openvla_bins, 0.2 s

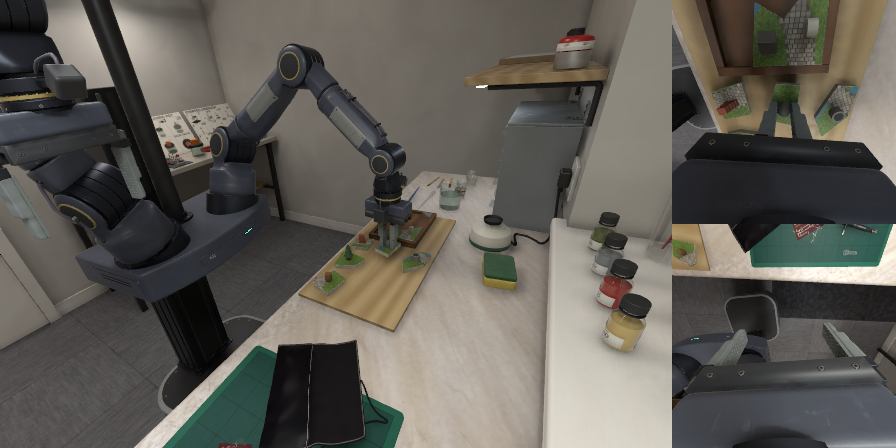R -317 -22 392, 9 88 47, -42 46 -79, 110. L 139 48 805, 9 88 46, 77 23 -59, 19. Base. Camera 1253, -9 -88 -47

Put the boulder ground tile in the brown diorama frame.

128 128 128 128 128 128 255 127 109 123 131 159 144 0 128 128 128
